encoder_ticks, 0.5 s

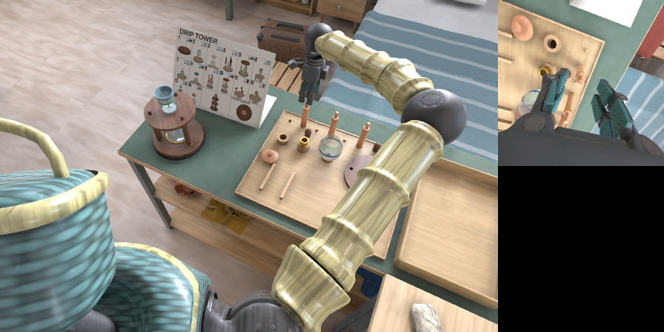R joints 110 43 54 76 110 73 -41, 884 -386 190, -1 1 -100, 92 -40 -1, 52. Torso joints 687. Camera 0 -215 1065, 54 3 -84, 3 -100 -2
3297,2540,2666,2917,3303,2881,1581,52,687

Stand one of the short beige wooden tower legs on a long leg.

3272,2537,2661,2914,3295,2854,1582,52,687
